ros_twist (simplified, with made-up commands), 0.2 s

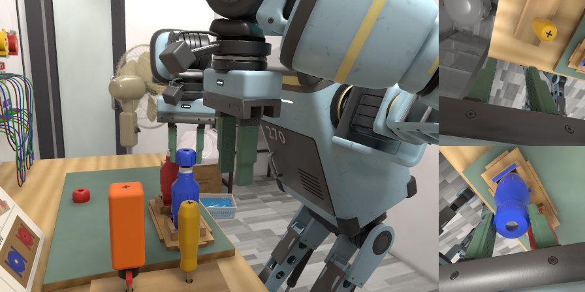R 421 106 195, 0 0 -100, 93 -36 0, 41. L 431 365 256, -1 1 -100, 5 -100 -1, 39. Base. Camera 593 705 383, -37 -90 -25, -93 37 5

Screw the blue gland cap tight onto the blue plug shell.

right_twist: {linear: {x: 0.000, y: 0.001, z: -0.008}, angular: {x: 0.00, y: 0.00, z: 0.00}}
right_gripper: {position: 0.036}
left_twist: {linear: {x: 0.000, y: 0.000, z: 0.000}, angular: {x: 0.00, y: 0.00, z: 0.00}}
left_gripper: {position: 0.039}
cmd_vel: {linear: {x: 0.000, y: 0.000}, angular: {z: 0.00}}
